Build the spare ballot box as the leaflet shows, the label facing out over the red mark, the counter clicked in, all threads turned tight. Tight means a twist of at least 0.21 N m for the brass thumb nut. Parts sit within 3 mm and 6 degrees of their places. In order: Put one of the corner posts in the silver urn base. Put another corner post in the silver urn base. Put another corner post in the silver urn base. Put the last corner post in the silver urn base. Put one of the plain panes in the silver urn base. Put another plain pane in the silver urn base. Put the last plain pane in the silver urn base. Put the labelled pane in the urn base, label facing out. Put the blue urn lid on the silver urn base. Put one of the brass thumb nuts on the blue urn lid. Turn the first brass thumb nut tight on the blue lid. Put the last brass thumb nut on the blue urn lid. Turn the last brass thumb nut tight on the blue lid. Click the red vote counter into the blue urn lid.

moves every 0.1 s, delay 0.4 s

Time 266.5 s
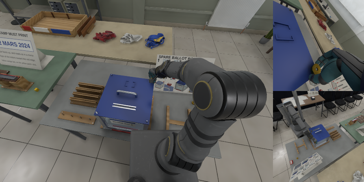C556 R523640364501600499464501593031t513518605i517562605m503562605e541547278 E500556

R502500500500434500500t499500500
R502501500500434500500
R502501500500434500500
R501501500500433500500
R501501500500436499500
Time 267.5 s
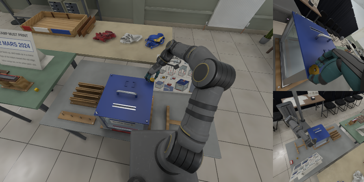C556 R523640364498600501414499448032t512517605i517562605m503562605e555567307 E500556

hold
R501500500500500500500
Rt500503500i500499500m500497500
Rt500506500i500496500m500495500
Rm500495500
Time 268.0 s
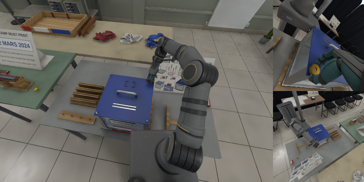C556 R523640364500600500441500420032t512517605i517562605m503562605e552573313 E500556

Rt500505500i500496501m500495500
Rt500500499i500496501m500495500
Rt500502500i501500500m500499500
Rt501511497i500494498m500497498
Rt502522493i500489496m501495497
R500500500500502500500t503529489i499483494m501491496
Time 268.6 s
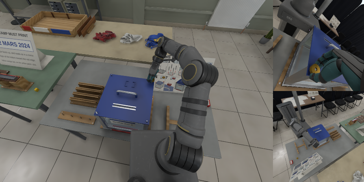C556 R523640364500600500441500420024t512521605i517558606m503556606e552573313 E500556

R500499499500514500500t503527490
R500499499500530500500
R500499499500548500500
R500499499500560500500
R499499499500566500500
R499499499500568500500t505527489m500492497
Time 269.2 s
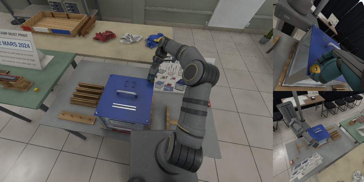C556 R523640364500600500434500425020t512523604i518556605m504555605e552573313 E500556

R499499500500568500500
R499499500500568500500
R499499500501568500500
R499500500501567500500
R499499500501556500500
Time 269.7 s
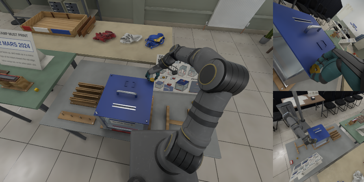C556 R523640364500600500400500507020t511522604i518556605m503554605e555559298 E500556

R499500500500542500500
R499500500500532500500t507527489
R499500500500528500500
R499500500500527499500
R498500500500526500500
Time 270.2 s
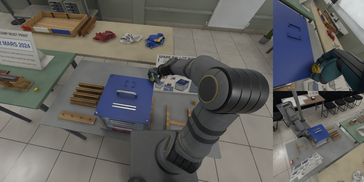C556 R524640364500600500449500586020t511523604i518556605m503554605e545548281 E500556

R498500500500526500500
R498500500500526500500e481500497
R498499501500526499500
R498499501500526499500
R499499502500536499500
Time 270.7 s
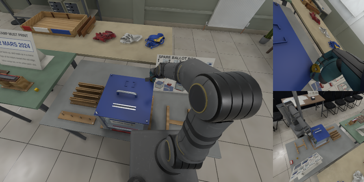C556 R524640364499600499489500599020t513523604i518557605m503555605e538547276 E500556

R499499502500549499500
R499499502500561498500
R499499502501567498500e457519524
R499499502501568498500
R500499502500569499500
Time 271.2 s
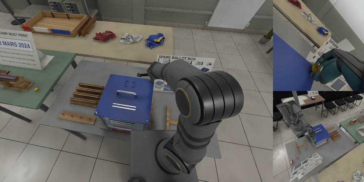C556 R523640364499600499534501594020t513523604i518557605m503555605e531547276 E500556

R500499502500568500500t504526490i499483494
R500499502500568500500
R501499502500563499500
R501499501499556500500
R501499501499539500500
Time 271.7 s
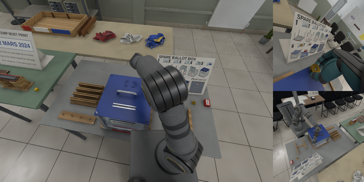C556 R524640364499600500598500522020t513523604i518557605m503555605e515555286 E500556

R501499501499521500500
hold
hold
hold
R501499501500499500500t502517495i500488497m500495498
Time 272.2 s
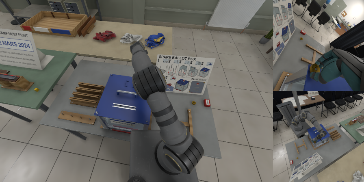C556 R523640364500600500582500443020t513523604i517557605m503555605e509569302 E500556

R501499501500498500500t500504499i500497499m500499499
R501499501500497500500t500499500i500501500m500501500
R501499500500496500500t500499500i500501500m500501500
R501499500500493500500t500498500i500502500m500502500
R501499500500488500500t500498500i500502500m500502500
R501499500500476500500t500497500i500503500m500504500
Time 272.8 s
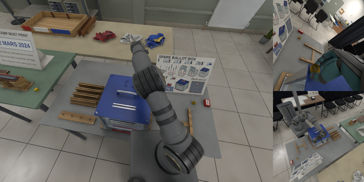C556 R523640364500600500581500442022t513522604i517558605m503555605e509570303 E500556

R500499500500463500500i500501500
R501500500500450500500i500499500m500502500
R501500500500441500500m501501500
R501500500500436500500i500499500
R500499500500434500500
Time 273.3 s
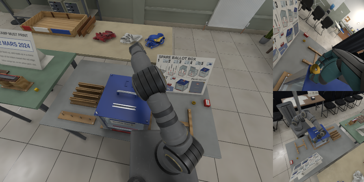C556 R524640364500600500591500459029t513519604i517562605m503559605e509568300 E500556

R500499500500434500500i501501500
R500500500500434501500
R500500499500436501500
R500500499500439501500
R501500499500449500500
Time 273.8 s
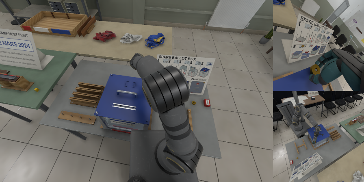C556 R524640365500600500588500547030t513518604i517560605m503561605e515555286 E500556

R501499501500461500500
R501499501500470501500
R501499501500474501500
R502500501500474501500e520500504
R502500501500473500500
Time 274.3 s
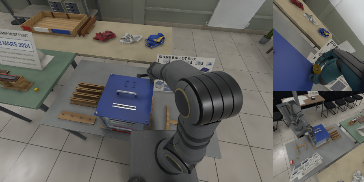C556 R523640364500600499517501599031t513518604i518561605m503561605e531547276 E500556

R501500501500471500500
R500499501500468501500
R499498501500468501500
R500499501500463501500
R500499501501452501500
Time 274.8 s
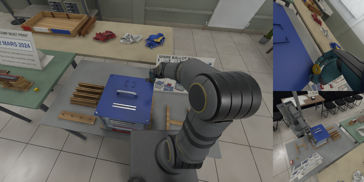C556 R524641364501600499477501597031t513518604i518561605m503561605e538547277 E500556

R501500501500442501500
R502500501500435501500
R502500500500434500500
R502501500500433500500
R502501500500434500500
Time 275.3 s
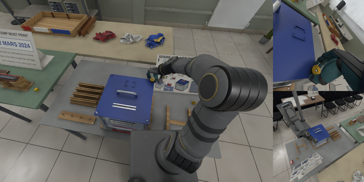C556 R523640364500600500427500569031t513517604i518561605m503561605e546549283 E500556

R501501500499433499500
R501501500499437499500
R501501500500443499500
R501501500500457499500
R501501500500474499500
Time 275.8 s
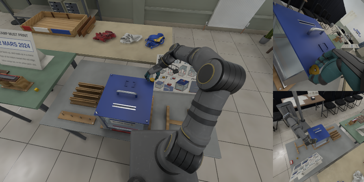C556 R523640364499600501403499476031t513517604i518561605m503561605e555561300 E500556

hold
hold
hold
hold
Rt500502500i500498500m500498500
